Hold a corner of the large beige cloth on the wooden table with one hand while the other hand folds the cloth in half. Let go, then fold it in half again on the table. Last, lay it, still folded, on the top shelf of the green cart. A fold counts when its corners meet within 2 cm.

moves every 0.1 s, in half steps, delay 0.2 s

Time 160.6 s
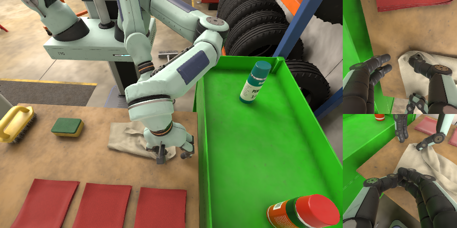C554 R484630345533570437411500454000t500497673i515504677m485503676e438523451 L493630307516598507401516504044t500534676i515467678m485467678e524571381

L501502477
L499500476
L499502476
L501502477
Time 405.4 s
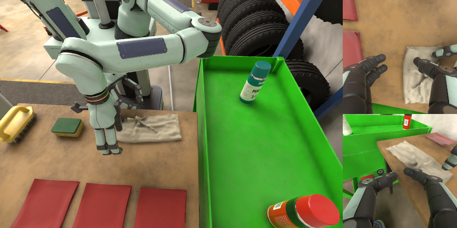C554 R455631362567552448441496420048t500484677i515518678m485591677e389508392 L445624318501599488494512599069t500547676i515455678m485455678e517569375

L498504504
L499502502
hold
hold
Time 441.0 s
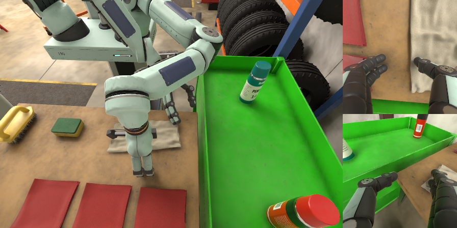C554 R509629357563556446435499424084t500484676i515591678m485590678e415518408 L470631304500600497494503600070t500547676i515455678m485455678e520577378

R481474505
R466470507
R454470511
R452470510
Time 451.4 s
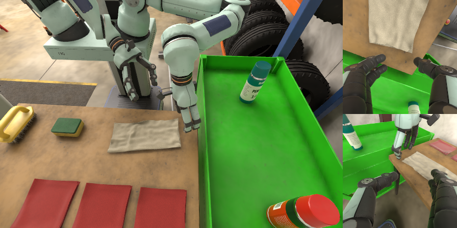C554 R470614373563556446435499424084t500484676i515591678m485591678e392493408 L504626340509599494465509593070t500547676i515455678m485455678e550567415

R477494499505500504500t500463501i500471501m500471501 L487492494500488500500t500505500i500495500m500495500
R467492497507502505500t500459499i500479499m500480499 L478486491499478502500t500508500i500491500m500491500
R459490493506502507500t500469498i500493497m500493497 L472482488498470504500t500508500i500492500m500492500
R449488493507502509500t500480498i500503498m500503498 L468482488498466504500
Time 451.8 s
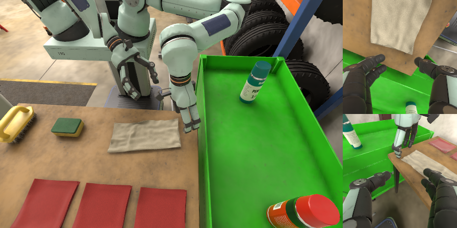C554 R467613373562558447435500424086t500458678i515567680m485566680e389492408 L502625339509599495460508591076t500550676i515452678m485452678e549566414

R440486494511502511500t500487499i500507499m500507499 L466480488498466504500e485470474
R436486492512502512500t500492500 L464484487498466504500e483472473
R434486491512502514500 L464490487498464504500i500499500m500499500e481472472
R432486491512504514500 L462496486500464504500e481474472
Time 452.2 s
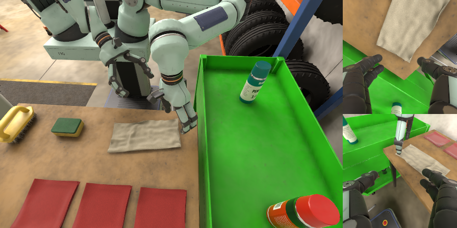C554 R456611372557565450434500425115t500430676i515568678m485568678e381486409 L495621336507600495438508578089t500557676i515445678m485445678e547558409

R431486492512504514500 L462500486500464504500e481480472
R431488488512504512500 L464502487501466503500e480480472
R432490486512506512500 L463502489501466503500e481482474
R432492486512506512500 L462500486498464504500e482484477
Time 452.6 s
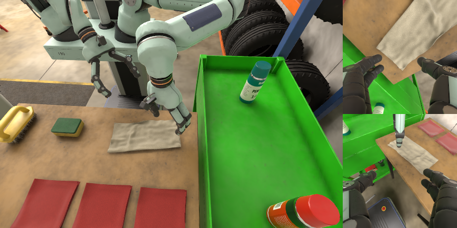C554 R441608370549574454432500427120t500428676i515570678m485570678e369479414 L488621333506600497419506559089t500557676i515445678m485445678e543553403

R433492489511506511500 L462500486498464504500e480484476
R432494486511506511500 L464502487500464504500e478484475
R434496487512506512500 L462502488500466504500e478486475
R436494486512508512500 L462500488500466504500e476486475
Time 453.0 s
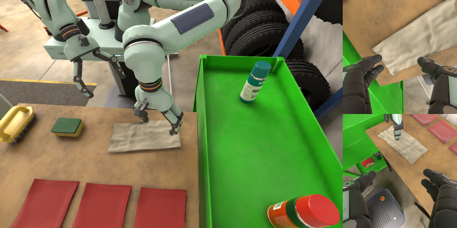C554 R427607367542581459429501430120t500427677i515570678m485570678e360474419 L480621330504600499407504536089t500557676i515445678m485445678e538549397

R438494487511508511500 L464500487500464504500e477486477
R446494488509506510500 L466502488500466504500e480488481
R455496489507504509500 L466500488499468502500e480488481
R466498492506504507500 L473500491499476502500
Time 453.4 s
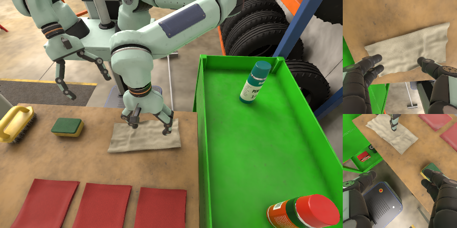C554 R413606364533587464426501433120t500427677i515570678m485570678e356471424 L472622328502600500401502510089t500557676i515445678m485445678e533545391

R474500495504504506500 L483500495499484502500
R484500497
L498500499
hold
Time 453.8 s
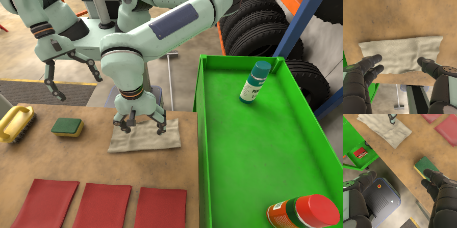C554 R406605363529590466424500435120t500427677i515570678m485570678e357470427 L467622326500600500400500494089t500557676i515445678m485445678e530543388

hold
L500506500
L499514502
L497522501
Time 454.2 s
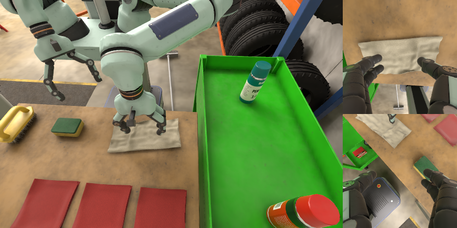C554 R406606363528590466424500435120t500427677i515570678m485570678e357470427 L467622326500600500400500494089t500557676i515445678m485445678e529543388

L497528501
L497528501
L498526499e502524496
L500522500e504524500
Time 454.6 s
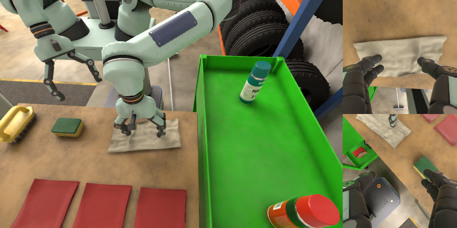C554 R406606363528590466424499435120t500427677i515570678m485570678e357470427 L467627326500600500400500494089t500557676i515445678m485445678e529546387

L500518500
R500498500 L500512500
hold
L500502500
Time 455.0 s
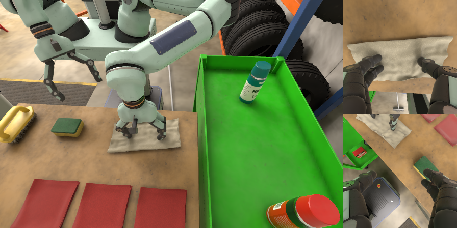C554 R406606363528590466424499435120t500427677i515570678m485570678e357470428 L467631326500600500400500494089t500557676i515445678m485445678e530550387

hold
hold
Lt500498500i500502500m500502500
Lt500494500i500505500m500505500
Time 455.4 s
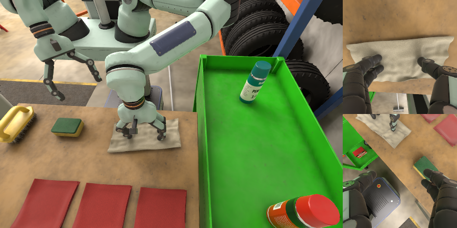C554 R406605363528590466424499435120t500427677i515570678m485570678e357470428 L467631326500600500400500494090t500557676i515445678m485445678e530550387

hold
Lt500495500i500505500m500505500
Lt500495500i500505500m500505500
Lt500495500i500505500m500505500
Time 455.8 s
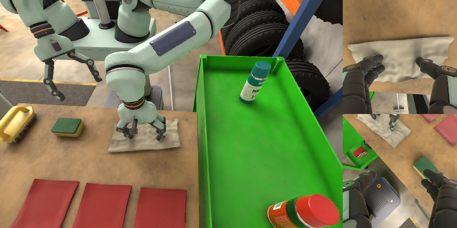C554 R406605363528590466424499435120t500427677i515570678m485570678e357470428 L467631326501600500400501494081t500552676i515448678m485448678e530550387

Lt500495500i500505500m500505500
Lt500495500i500505500m500505500
Lt500495500i500505500m500505500
Lt500495500i500505500m500505500
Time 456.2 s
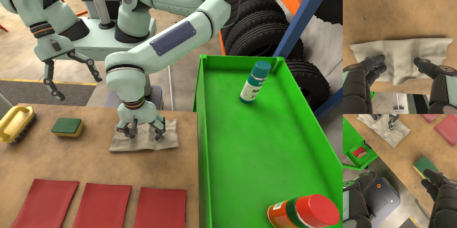C554 R406605363528590466424499435120t500427677i515570678m485570678e357470428 L467631326501600500400501494070t500546676i515453678m485454678e530550387

Lt500495500i500505500m500505500
Lt500495500i500505500m500505500
Lt500495500i500505500m500505500
Lt500495500i500505500m500505500
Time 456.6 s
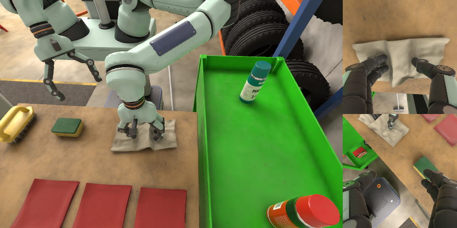C554 R406605363528590466424499435120t500427677i515570678m485570678e357470428 L467631326500600500400500494060t500541676i515458678m485458678e530550387

Lt500495500i500505500m500505500
Lt500495500i500505500m500505500
Lt500495500i500505500m500505500
Lt500495500i500505500m500505500
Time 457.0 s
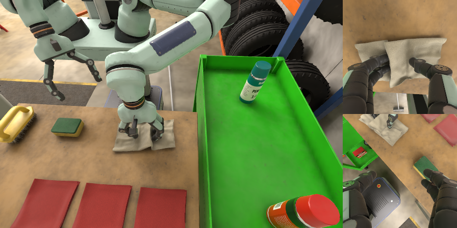C554 R406605363528590466424499435120t500427677i515570678m485570678e357470428 L467631326500600500400500494047t500534676i515464678m485464678e530550387

Lt500495500i500505500m500505500
Lt500496500i500505500m500505500
Lt500496500i500504500m500505500
L500502500t500496500i500504500m500505500
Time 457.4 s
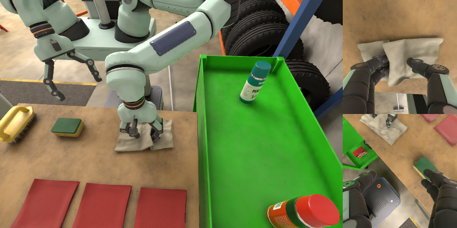C554 R406605363528590466424499435120t500427677i515570678m485570678e357470428 L467631326500600500400500494035t500528676i515470678m485470678e530550387

Lt500496500i500504500m500504500
Lt500496500i500504500m500504500
Lt500496500i500504500m500504500
Lt500496500i500504500m500504500
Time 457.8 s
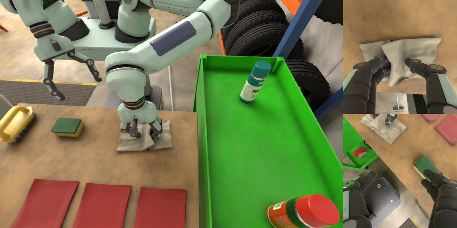C554 R406605363528590466424499435120t500427677i515570678m485570678e357470428 L467631326500600500400500494025t500523676i515475678m485476678e530550387

Lt500496500i500504500m500504500
Lt500496500i500504500m500504500
Lt500496500i500504500m500504500
Lt500496500i500504500m500504500
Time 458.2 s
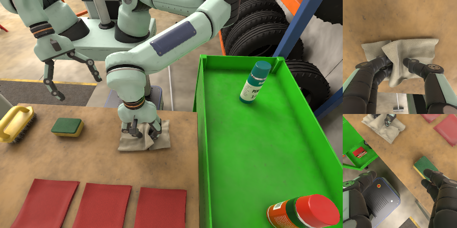C554 R406605363528590466424499435120t500427677i515570678m485570678e357470428 L467632326500600500400500494017t500519676i515479678m485480678e530550387

Lt500496500i500504500m500504500
Lt500496500i500504500m500504500
Lt500496500i500504500m500504500
Lt500496500i500504500m500504500
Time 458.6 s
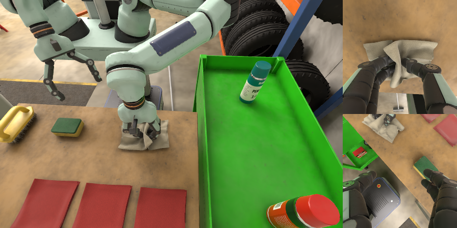C554 R406605363528590466424499435120t500427677i515570678m485570678e357470428 L467632326500600500400500494008t500514676i515484678m485484678e530550387

Lt500496500i500504500m500505500
Lt500496500i500504500m500505500
Lt500496500i500505500m500505500
Lt500501500i500505500m500506500
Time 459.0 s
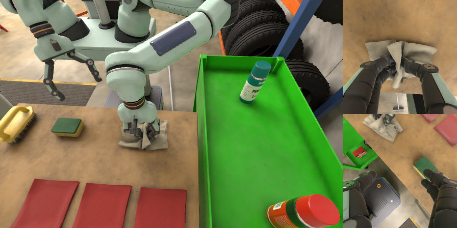C554 R406605363528590466424499435120t500427677i515570678m485570678e357470428 L467631326500600500400500494000t500510676i515488678m485488678e530550387

Lt500500499i500506499m500507499
Lt500500499i500507499m500507499
Lt500494498i500505498m500505498
Lt500483492i500512494m500512494
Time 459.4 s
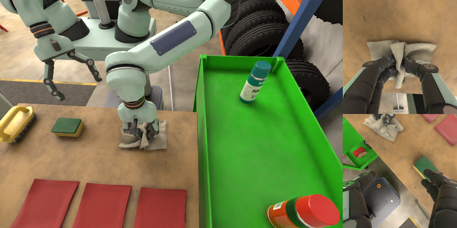C554 R406605363528590466424499435120t500427677i515570678m485570678e357470428 L467631326500600500400500494000t500511677i515491679m485491679e530550387

Lt500473486i500519490m500520489
Lt500471484i500522489m500523488
Li500521489
Lt500472484
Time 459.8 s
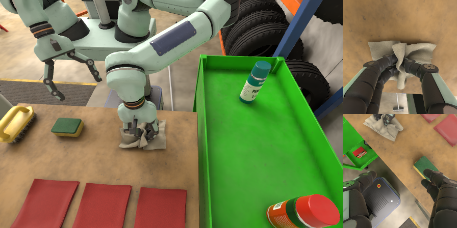C554 R406605363528590466424499435120t500427677i515570678m485570678e357470428 L467631326500600500400500494000t500510676i515493678m485493678e530550387

hold
hold
hold
hold
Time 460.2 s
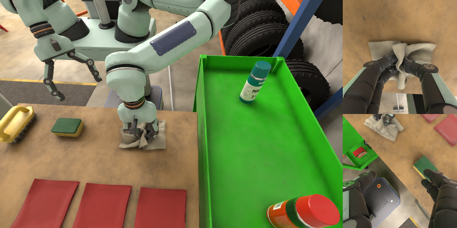C554 R406605363528590466424499435120t500427677i515570678m485570678e357470428 L466631326500600500400500494000t500510676i515493678m485493678e530550387

hold
hold
hold
hold
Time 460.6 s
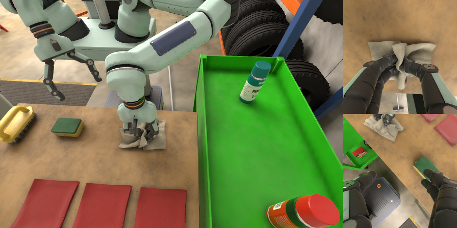C554 R406605363528590466424499435120t500427677i515570678m485570678e357470428 L466631326500600500400500494000t500510676i515493678m485493678e530550387

hold
hold
hold
hold
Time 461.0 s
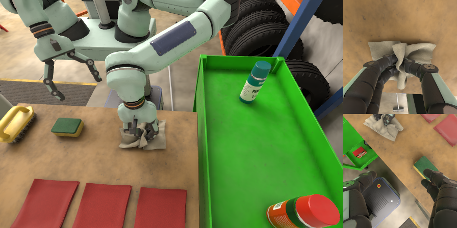C554 R406605363528590466424499435120t500427677i515570678m485570678e357470428 L466631326500600500400500494000t500510676i515493678m485493678e530550387

hold
hold
hold
hold
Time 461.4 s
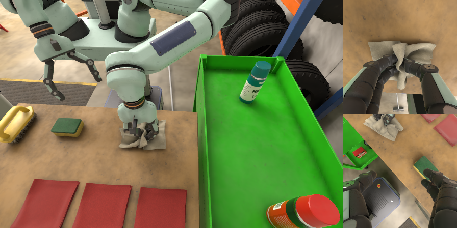C554 R406605363528590466424499435120t500427677i515570678m485570678e357470428 L466631326500600500400500494000t500510676i515493678m485493678e530550387

hold
hold
hold
hold
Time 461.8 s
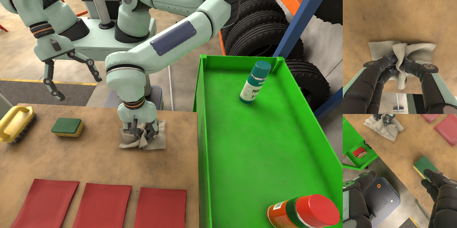C554 R406605363528590466424499435120t500427677i515570678m485570678e357470428 L466631326500600500400500494000t500510676i515493678m485493678e530550387

hold
hold
hold
hold
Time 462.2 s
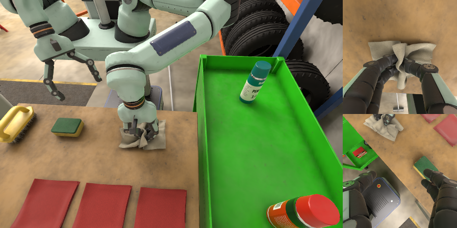C554 R406605363528590466424499435120t500427677i515570678m485570678e357470428 L466631326500600500400500494000t500510676i515493678m485493678e530550387

hold
hold
hold
hold
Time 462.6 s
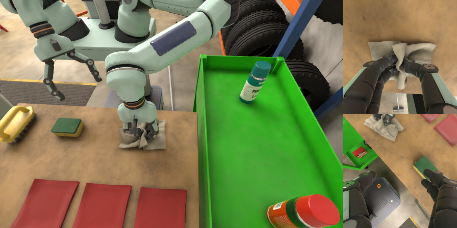C554 R406605363528590466424499435120t500427677i515570678m485570678e357470428 L466631326500600500400500494000t500510676i515493678m485493678e530550387

L500498500t500476486i500518490m500519490
L500494500t500492494i500504496m500504496
L500492500t500510499i500487499m500487499
R500500500 L497492501t500517501i500482501m500482501
